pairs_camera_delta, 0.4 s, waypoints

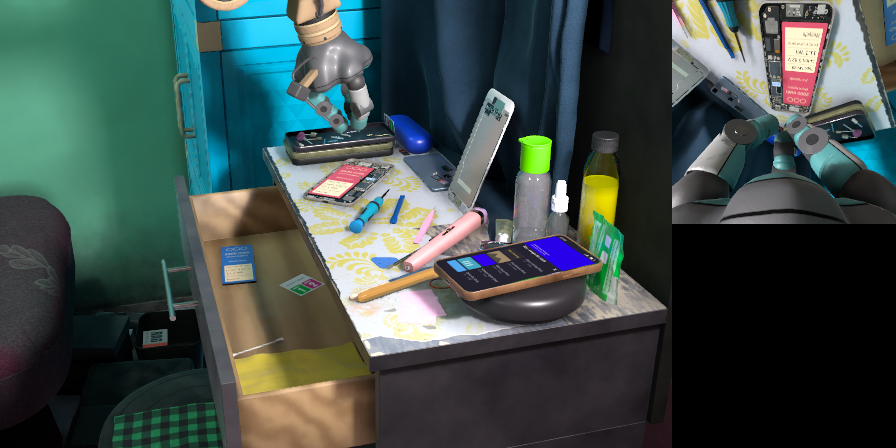R 18 -151 1221, 31 80 51, -56 -28 78, 10, tips 0 -17 120, 13 7 122, -13 7 122. Camera 1224, -3 -91 -42

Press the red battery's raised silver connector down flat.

position x=-8 y=+48 z=+21 rotation rx=+0.3 ry=-1.0 rz=+0.3 grip=+1 thumb thumb_x=+0 thumb_y=+0 thumb_z=+0 index index_x=+2 index_y=+1 index_z=+1 middle middle_x=-2 middle_y=+1 middle_z=+1
